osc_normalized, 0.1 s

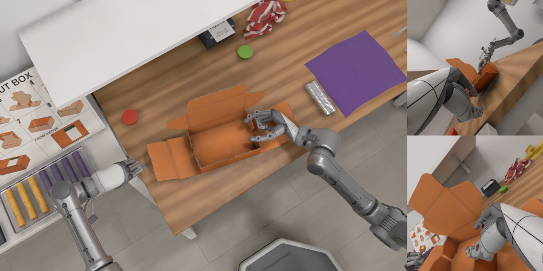R 626 -107 75, 32 92 -21, 94 -33 -4, 28, tips 14 20 134, 16 81 135, 7 47 80, -11 44 71. L 710 262 44, 17 -62 -77, 19 79 -59, 14, tips 15 -29 134, 17 -72 135, 7 -47 80, -11 -43 71. Base. Camera 362 193 1136, 29 -14 -95, -53 -85 -3

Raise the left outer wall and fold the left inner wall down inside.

[0.000, 0.000, 0.000, 0.000, 0.000, 0.000, 0.39, 0.000, 0.000, 0.000, 0.000, 0.000, 0.000, 0.000, 0.000, 0.000, 0.000, 0.000, 0.000, 0.000, 0.000, 0.000, 0.000, 0.000, 0.000, 0.72, 0.000, 0.000, 0.000, 0.000, 0.000, 0.000, 0.000, 0.000, 0.000, 0.000, 0.000, 0.000, 0.000, 0.000, 0.000]
